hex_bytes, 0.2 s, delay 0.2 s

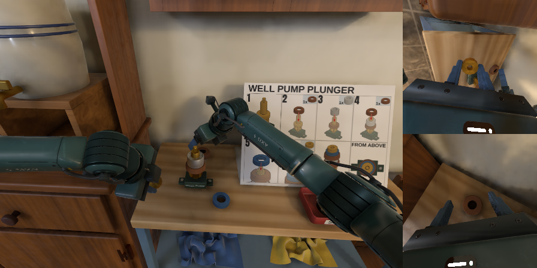R 2 384 545, -39 79 47, 78 0 63, 82. L -123 370 348, 13 85 51, 16 -53 83, 35. Base. Camera 442, 0 54 84, 100 0 0

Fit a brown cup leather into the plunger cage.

7E7801820800800800402800800800800800800FFF800800800
